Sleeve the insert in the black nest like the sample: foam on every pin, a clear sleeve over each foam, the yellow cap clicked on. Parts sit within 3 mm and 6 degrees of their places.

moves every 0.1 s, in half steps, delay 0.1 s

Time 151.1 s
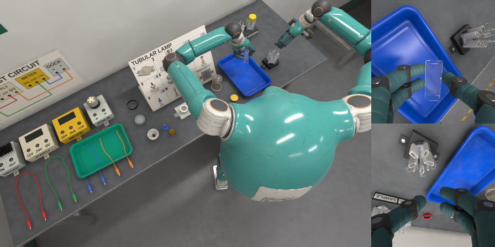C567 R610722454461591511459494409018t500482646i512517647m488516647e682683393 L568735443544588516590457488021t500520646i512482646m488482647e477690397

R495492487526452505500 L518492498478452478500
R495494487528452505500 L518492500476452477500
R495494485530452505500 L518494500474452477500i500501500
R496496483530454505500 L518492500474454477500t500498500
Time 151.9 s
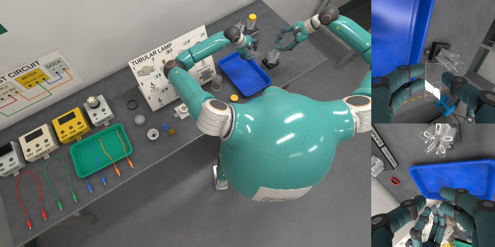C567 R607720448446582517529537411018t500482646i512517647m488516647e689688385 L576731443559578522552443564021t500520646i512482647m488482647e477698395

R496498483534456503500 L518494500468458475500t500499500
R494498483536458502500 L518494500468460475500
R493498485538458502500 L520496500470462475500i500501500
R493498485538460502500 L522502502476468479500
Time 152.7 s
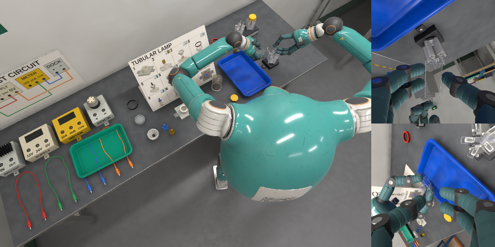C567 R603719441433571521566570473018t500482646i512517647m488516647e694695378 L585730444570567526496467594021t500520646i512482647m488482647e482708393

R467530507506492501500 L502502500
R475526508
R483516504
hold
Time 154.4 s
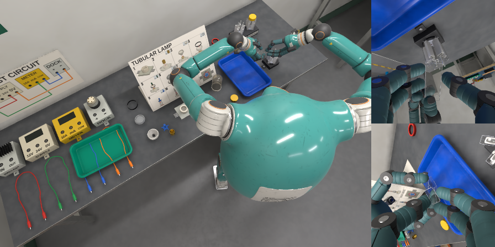C567 R596726443431569521567572483005t500488646i512512647m488508647e690700380 L586731445569567527495467594021t500520646i512482647m488482647e483709393

Rt500508497i500495498m500498498
Rt500508497
Ri500494498
Rt500505498 Lm500501500
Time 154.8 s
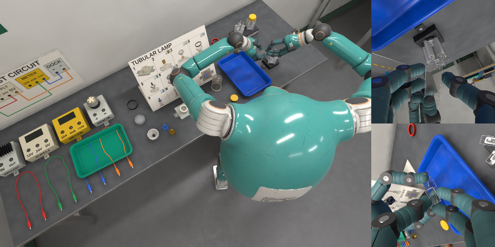C567 R596726443431569521567572483001t500491645i512513647m488505645e690700380 L586731445569567527495467594021t500520646i512482647m488482647e483709393

Ri500493498
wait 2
Lt500500499m500501500
Lt500501500i500501500m500500499
Lt500502500i500498500m500498500
Lt500503500i500497500m500497500
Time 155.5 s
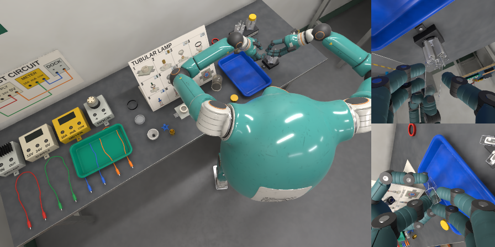C567 R596726443431569521567572483001t500491645i512512647m488505645e690700380 L586731445569567527495467594022t500520645i512482647m488481647e483709393

Lt500503500i500496500m500496500
hold
hold
hold
L494494497m500501500
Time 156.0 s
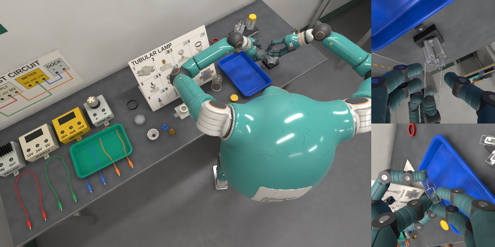C567 R596726443431569521567572483001t500491645i512512647m488505645e690700380 L586731445569567527495467594029t500524646i512478647m488477647e483709393

L486486495t500499500m500501500
R504496498 L473478491e472480495
R512488497502498498500 L453468485500498504500e459472490
R520482500507490493500 L438462480499496508500e451466485
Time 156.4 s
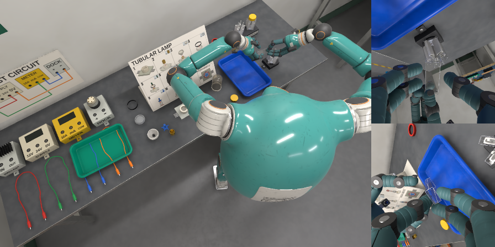C567 R597726443431569521567572483001t500491645i512512647m488505645e690700380 L583729443569567527495467594028t500523646i512478647m488478647e479707392

R526480505514480485500 L424464476499492514500
R529482511519472476500 L416468475500490518500
R526486517523464470500 L412470475500490520500
R524490521525458466500 L410470475500490520500
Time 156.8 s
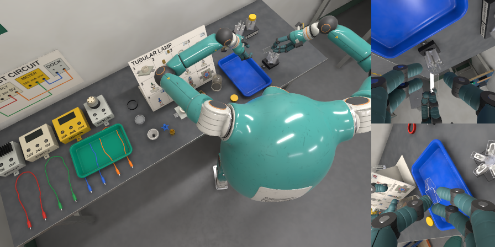C567 R602722444436575518576565499001t500491645i512512647m488505645e691695382 L567721439561573530493467594028t500523646i512478647m488478647e467698388

R524492521524456466500 L410472475500490520500
R524490521521454468500 L410472477500488522500
R524492519519454468500 L410474475498488522500
R524494519519452470500 L410478475500488520500
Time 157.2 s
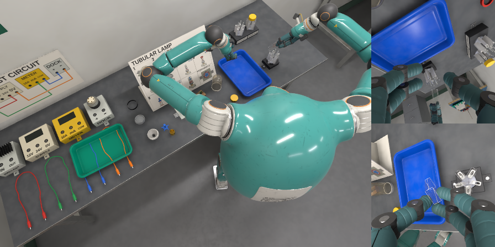C567 R609720448453587513583539541001t500491645i512512647m488505645e687688388 L543714433543583536490465593028t500523646i512478647m488478647e455688380

R524498521515452469500 L410482475500488520500
R524500521513450469500 L408488475500490522500
R524502521511448471500 L406490476500490522500
R524504521509448473500 L406492474500488522500
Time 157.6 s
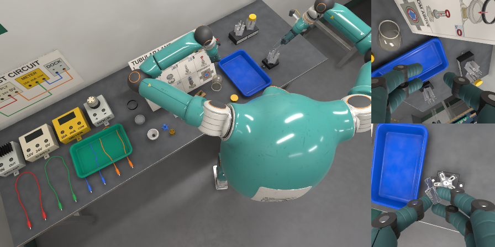C567 R614719452468594508570518569001t500491645i512512647m488505645e681682393 L525711428529587539488463592028t500523646i512478647m488478647e446678369

R524504521505448472500 L408494475500488520500
R520510518503454474500 L410494475500488520500e477442429
R517520514504464480500 L412492477500490520500
R511524509503474488500 L428494481500492518500
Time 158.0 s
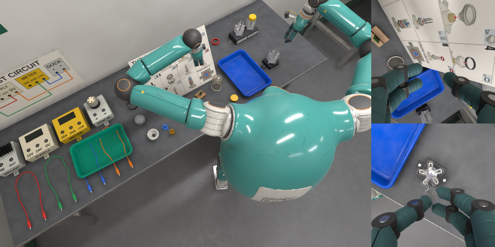C567 R620721457487599503538502592001t500491645i512512647m488505645e675678398 L502709422509591541486460591028t500523646i512478647m488478647e439666354

R508524505501488494500 L451498485501494512500
R502516502500496498500 L473498493501496506500
Rt500504499i500492497 L488498499
hold
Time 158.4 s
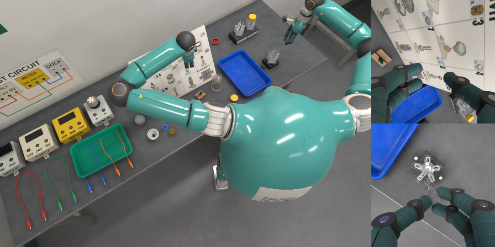C567 R621725457491600503530500595001t500491645i512512647m488505645e673679399 L492708420500591542486458590028t500523646i512478647m488478647e437657344

R500500500 L500500500
hold
R500502500500502498500
R498504498504506498500
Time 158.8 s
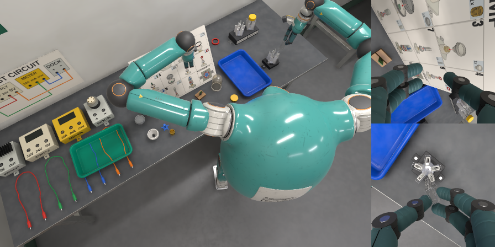C567 R621726457491600503530500595001t500490646i512512647m488505645e673679399 L492708420500591542485458590028t500523646i512478647m488478647e437657344

R496508498506508501500
R496514498506510501500
R498520498504508498500
R500524500
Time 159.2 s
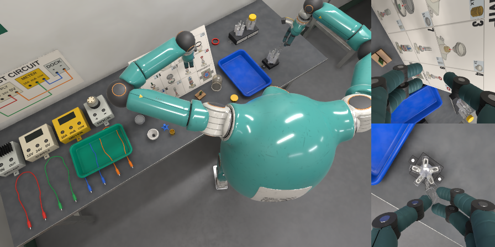C567 R621728457492599507536496593001t500490646i512512647m488505645e674680398 L492708420500591542485458590028t500523646i512478647m488478647e437657344

R500524500
R500520500
R500514500
R500510500
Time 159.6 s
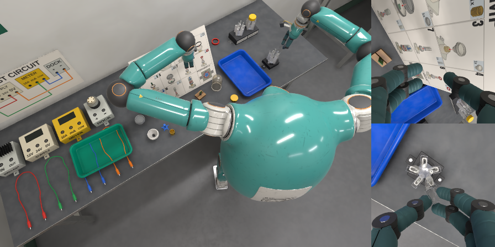C567 R621733457493599508536495593001t500490646i512512647m488505645e675682397 L492708420500591542485458590028t500523646i512478647m488478647e437657344

R498506498
hold
R500500500
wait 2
R498500500
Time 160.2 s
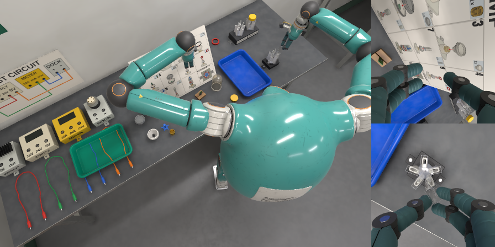C567 R621734457493599508536495593001t500490646i512512647m488505645e675683397 L492708420500591542485458590028t500523646i512478647m488478647e437657344

hold
R498504500
R498508500
R500510500
R500510500
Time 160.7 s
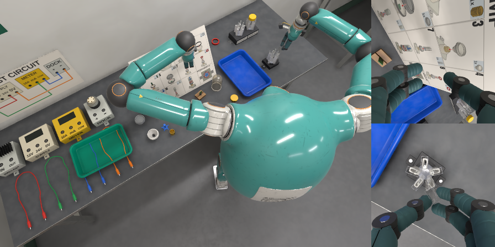C567 R620735457493599508536496593001t500490646i512512647m488505645e674683397 L492708420500591542485458590028t500523646i512478647m488478647e437657344

hold
hold
hold
R500502500500500498500
R498506500500500496500
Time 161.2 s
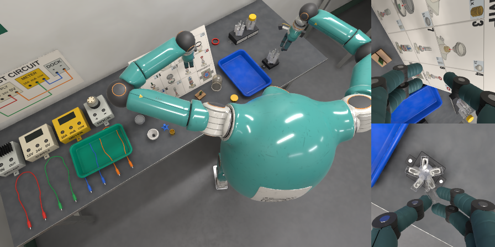C567 R620736457493599508536496593001t500490646i512512647m488505645e674684397 L492708420500591542485458590028t500523646i512478647m488478647e437657344

R496510500501496494500
R496514500501492492500
R496520500501488492500
R496526500501486494500
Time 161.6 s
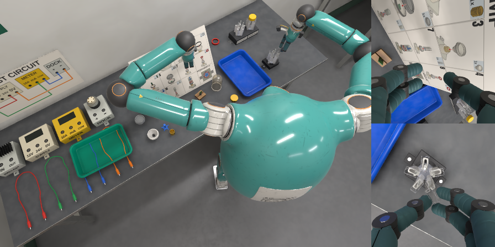C567 R620738457497600508533494594001t500490646i512512647m488505645e673684398 L492708420500591542485458590028t500523646i512478647m488478647e437657344

R498532500500488496500
R500532500500490498500
R500524500500494500500
R500514500t500503499i500494498
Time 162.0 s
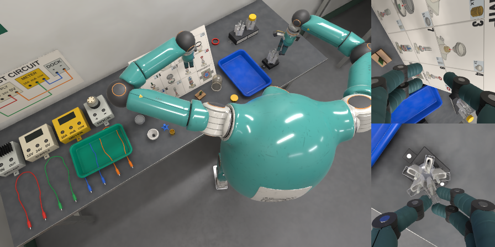C567 R619745457500600508524493597001t500490646i512512647m488505645e671687399 L492708420500591542485458590028t500523646i512478647m488478647e437657344

R500506500500498500500t500501499i500498499
Rt500499500i500501500m500501500
Rt500498500i500502500m500503500
Rt500497500i500503500m500504500
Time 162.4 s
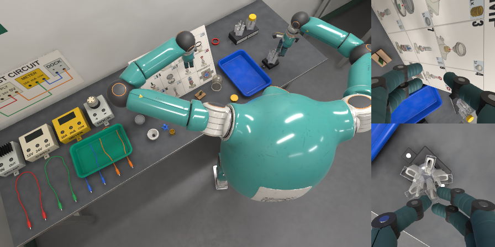C567 R619746457500600508523493597002t500490646i512513647m488505645e671688398 L492708420500591542485458590028t500523646i512478647m488478647e437657344

Rt500496500i500504500m500505500
Rt500496500i500503500
Ri500500499m500504501
Rm500504502
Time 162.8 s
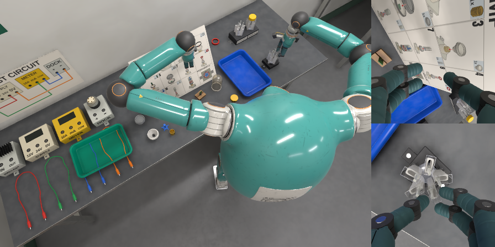C567 R619746457500600508523493597011t500485646i512517647m488510645e671688398 L492708420500591542485458590028t500523646i512478647m488478647e437657344

Ri500498500
R500498500i500499500
R500488500i500499500m500502500
R500474500
R500458502502500502500m500501500
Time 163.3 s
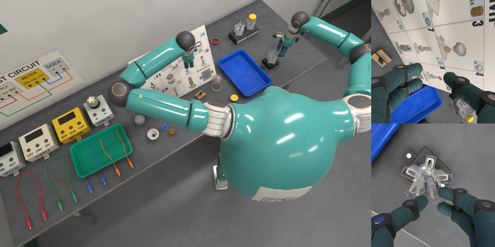C567 R619745457500600508523493597013t500484646i512515647m488513646e671687398 L492708420500591542485458590028t500523646i512478647m488478647e437657344

R498448502501500506500
R496454502501500506500
R496468502501500506500
R498482502
